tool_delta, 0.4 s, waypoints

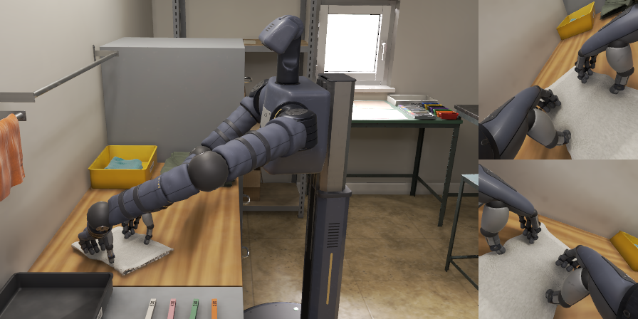R -308 709 1287, -15 98 -13, -91 -8 40, 55, tips 15 13 124, 21 82 125, 4 85 125, -12 82 122, -27 84 109. L -379 709 1191, 8 98 17, 63 8 -77, 55, tips 16 -13 124, 21 -81 125, 4 -85 125, -12 -82 121, -28 -83 109. Base. Camera 731, 0 33 94, 100 -1 0

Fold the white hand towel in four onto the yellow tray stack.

R499501504500500500483t500509499i500492500m500491500r500489500l499491500 L499500504501500500483t500490499i500508500m500508500r500509500l500508500 B500500500
